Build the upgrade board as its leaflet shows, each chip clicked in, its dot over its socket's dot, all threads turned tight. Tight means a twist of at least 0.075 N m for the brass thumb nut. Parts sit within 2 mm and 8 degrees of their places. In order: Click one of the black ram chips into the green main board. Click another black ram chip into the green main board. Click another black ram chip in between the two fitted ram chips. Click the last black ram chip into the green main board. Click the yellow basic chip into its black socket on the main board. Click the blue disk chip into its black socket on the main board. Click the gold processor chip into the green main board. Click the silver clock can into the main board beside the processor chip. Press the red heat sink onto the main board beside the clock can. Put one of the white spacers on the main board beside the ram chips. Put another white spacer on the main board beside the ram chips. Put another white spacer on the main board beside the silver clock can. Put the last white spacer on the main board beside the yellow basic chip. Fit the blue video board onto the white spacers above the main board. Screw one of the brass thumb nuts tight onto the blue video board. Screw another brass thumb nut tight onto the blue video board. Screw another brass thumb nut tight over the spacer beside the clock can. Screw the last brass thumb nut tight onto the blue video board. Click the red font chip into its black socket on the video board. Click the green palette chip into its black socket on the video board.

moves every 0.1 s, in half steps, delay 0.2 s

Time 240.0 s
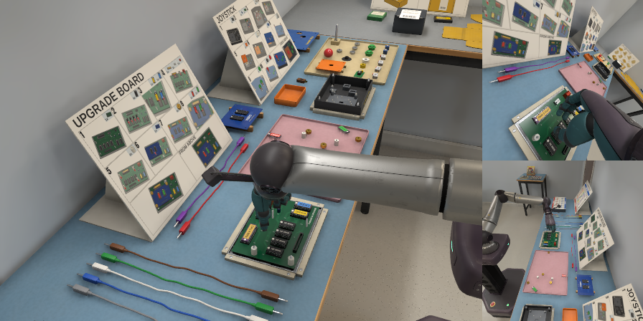C535 R510651433500600500495500600020t515529625i524564625m507564625r490540566l479539560e594588367

R574482620502462500500e543420547
R574486620502462500500e538418562
R574490620500460500500e537410580
R574492622500460500500
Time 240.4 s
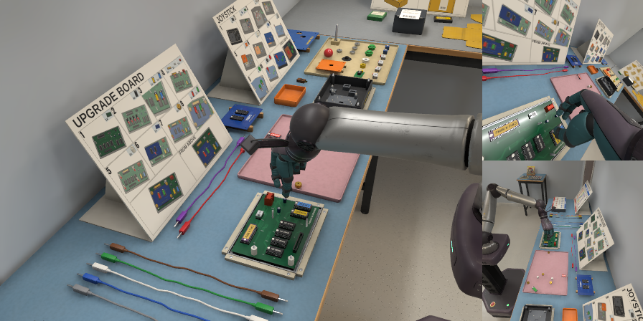C535 R521647452500600500473500596020t515529625i524564625m507564626r490540566l479539560e601575375

R574496622500460500500
R576500622502462500500
R574502622502462502500
R574506620500462502500
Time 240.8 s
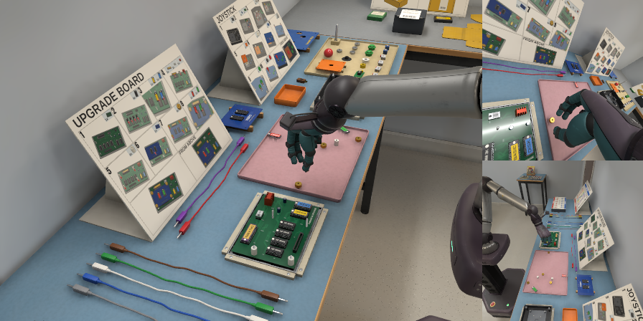C535 R532646469501600499455501589020t515529625i524564625m507564626r490540566l479539560e607559393

R567508608500464502500
R558510595500468500500e550462629
R551508583502472500500e534478598
R547510577502474500500e517490575
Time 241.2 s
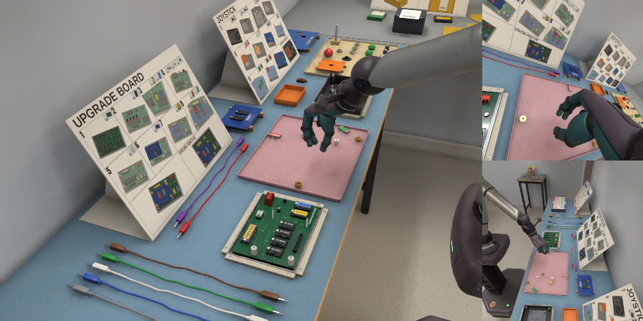C535 R543648488500600499438501578020t515529625i524564625m507564626r490540566l479539560e616549417

R545510573502476500500e504494560
R542514572500478500500e489500549
R542518572500478502500e471504544
R545526577500476502500e455508549
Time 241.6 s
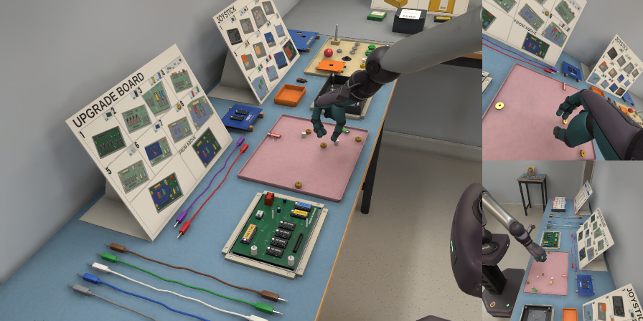C535 R550649500501600500427501568020t515529625i524564625m507564626r490540566l479539560e618547428

R547534579502474502500
R538542568502478502500
R529548548502484502500
R518540525
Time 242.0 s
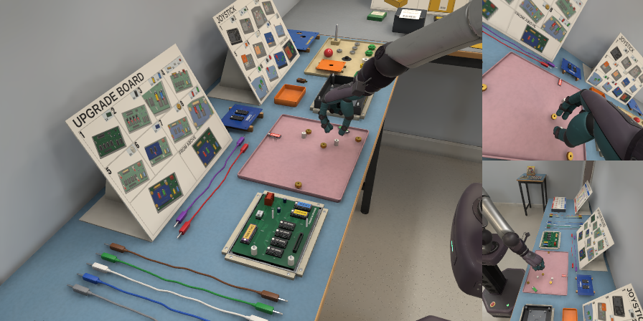C535 R557654512500600500419501558020t515529625i524564625m507564626r490540566l479539560e610549437

R509528511
hold
R502506500500500500500
hold
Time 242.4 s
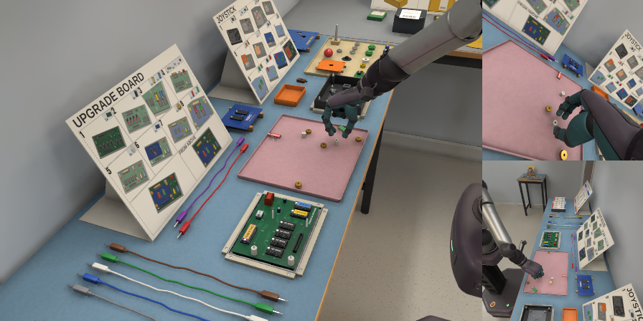C535 R559660516500600500416500554020t515529625i524564625m507564626r490540566l479539560e606551442

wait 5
R502498498
hold
hold
hold
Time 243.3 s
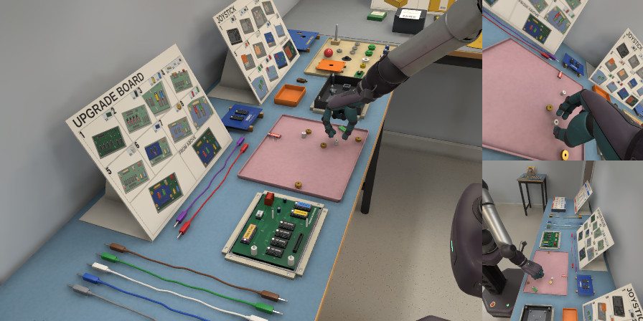C535 R559661516500600500416500554020t515529625i524564625m507564626r490540566l479539560e606551442

R502500500
R502504500
R500510502
R500514502
R500516502
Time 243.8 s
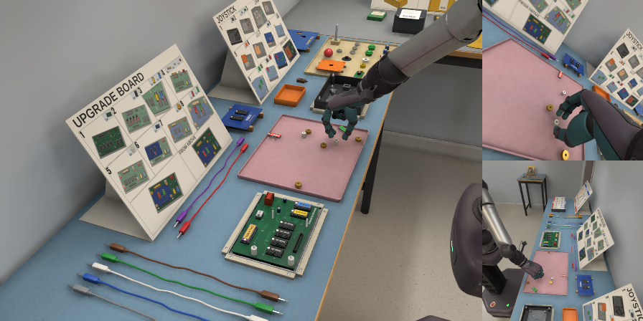C535 R559662516500600500416500554020t515529625i524564625m507564626r490540566l479539560e605551442

R502514500
R502514500
R502514500
R502514500
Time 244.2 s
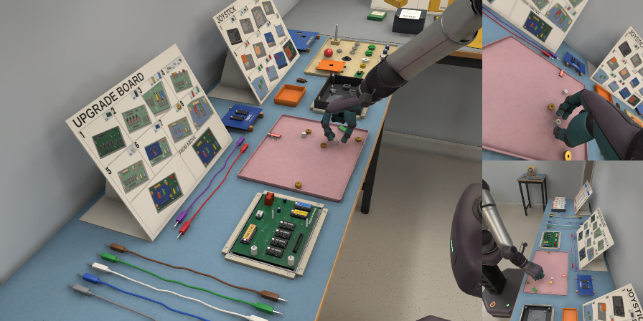C535 R559664516500600500416500554020t515529625i524564625m507564626r490540566l479539560e604552444

R502510500
R502506500
hold
hold
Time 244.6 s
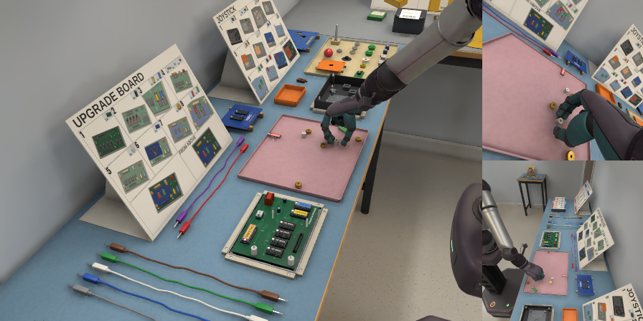C535 R559666517500600500416500554020t515529625i524564625m507564626r490540566l479539560e603552445

hold
Rt500506500i500495500m500494500
hold
Rt500506500i500495500m500494500
Rt500506500i500494500m500494500
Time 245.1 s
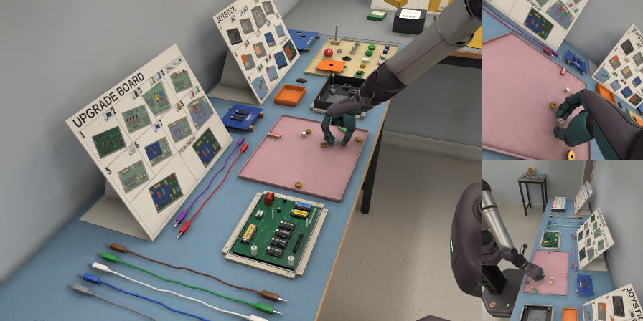C535 R559666517500600500416500554011t515534625i524560625m507559626r490540566l479539560e603552445

Rt500505500i500495500m500494500
Rt500505500i500494500m500494500
Rt500503499i499498499m500498499
Rt501508497i499497499m499497498r500500499l500500499
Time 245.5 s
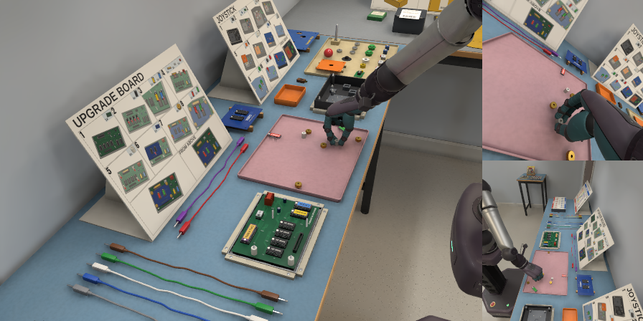C535 R559666517500600500416500554004t515536626i524555626m507555627r490540566l479539560e603552445

Rt501512496i499497498m499496497r500500497l501500497
Rt501511496
Ri499494498m500495498r500500497
Rr500500497l501500498
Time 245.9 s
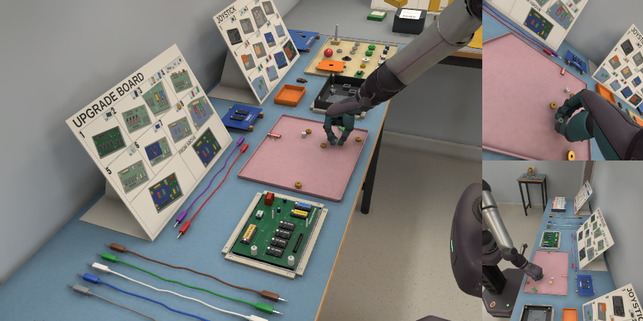C535 R559666517500600500416500554002t515538625i524556626m506555626r490540564l479539557e603552445

Rl500500498
hold
Rr500500497l500500498
hold
Rr500501497l500501498
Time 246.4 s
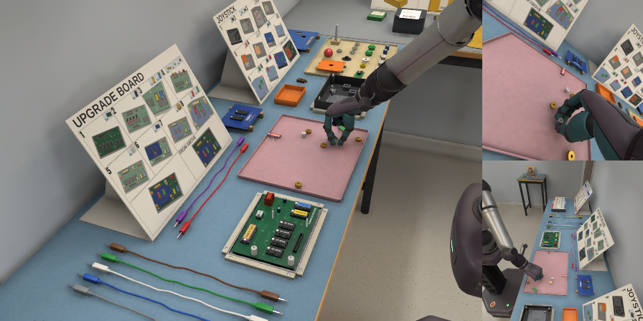C535 R559666517500600500416500554002t515538624i525555626m506555626r490540560l479540555e603552445

R502492500
R502482498
R498464492r499501499l500501498
R491450481500498500500
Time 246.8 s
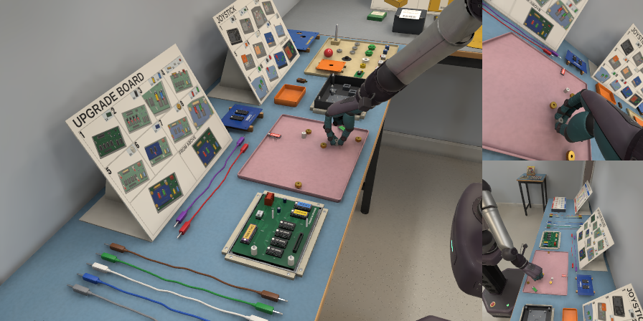C535 R559666517500600500416500554002t515538624i525555626m506555626r490541558l479540553e603552444

R475442457500496500500
R460442434500494500500r500501499l500501499
R447450413500494500500
R438458400500494500500
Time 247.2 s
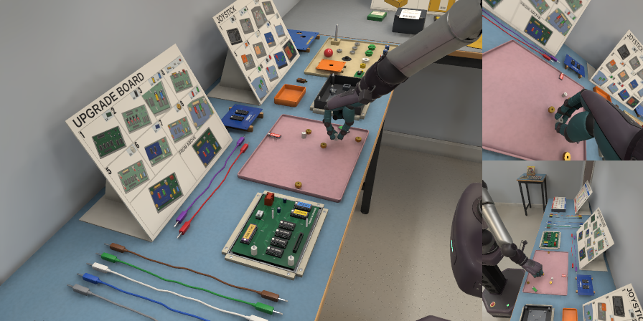C535 R556657511500600500415500552002t515538624i525555626m506555626r490542557l478541551e610549438

R433466392500494500500
R429474388500492500500
R429480386498492500500
R429486386498492500500
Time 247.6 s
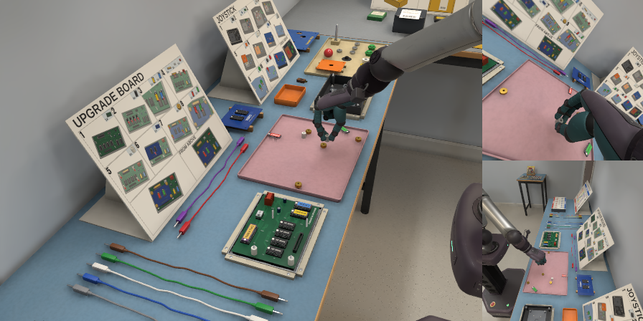C535 R545651495500600500413500549002t515538624i525555626m506555626r490542556l478542551e619547431

R429490386498492500500
R431492386500492500500e490504463
R431496386500492500500
R429500386500494502500
